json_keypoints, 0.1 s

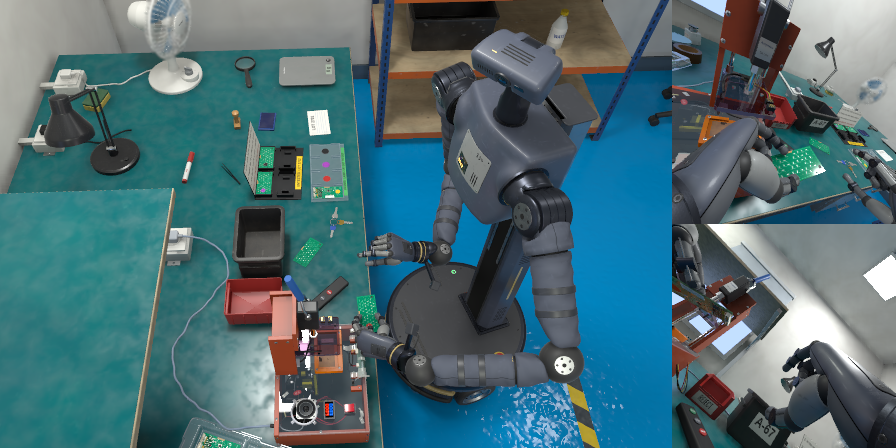R 396 10 144, 90 -28 -33, 36 9 93, 37, tips 15 11 124, 15 83 126, 7 43 74, -10 40 66, -21 39 60. L 458 190 159, -24 -86 -45, -96 27 0, 20, tips 16 -22 124, 16 -69 125, 7 -45 63, -10 -43 56, -22 -42 51. Base. Camera 758 838 1542, -19 -56 -81, -95 32 0
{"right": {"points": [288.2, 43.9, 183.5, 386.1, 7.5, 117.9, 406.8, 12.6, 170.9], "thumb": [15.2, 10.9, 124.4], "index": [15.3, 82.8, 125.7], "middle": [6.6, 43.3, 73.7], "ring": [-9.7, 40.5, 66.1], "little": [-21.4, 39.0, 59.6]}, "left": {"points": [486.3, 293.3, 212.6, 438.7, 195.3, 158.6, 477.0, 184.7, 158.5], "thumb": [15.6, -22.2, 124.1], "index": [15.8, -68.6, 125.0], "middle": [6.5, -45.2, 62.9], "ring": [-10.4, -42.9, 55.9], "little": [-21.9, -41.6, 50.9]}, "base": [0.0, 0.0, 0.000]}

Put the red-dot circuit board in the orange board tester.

{"right": {"points": [305.4, 43.1, 186.9, 396.9, 12.5, 110.2, 420.9, 8.6, 161.2], "thumb": [15.3, 11.1, 124.3], "index": [15.4, 82.3, 125.8], "middle": [6.7, 43.5, 73.4], "ring": [-9.8, 40.4, 65.3], "little": [-21.1, 39.2, 59.0]}, "left": {"points": [505.4, 339.2, 214.6, 466.0, 243.4, 152.8, 489.9, 236.6, 153.1], "thumb": [15.9, -30.8, 122.1], "index": [16.2, -60.7, 123.0], "middle": [6.5, -45.2, 61.9], "ring": [-10.2, -42.9, 56.0], "little": [-21.3, -41.2, 51.4]}}
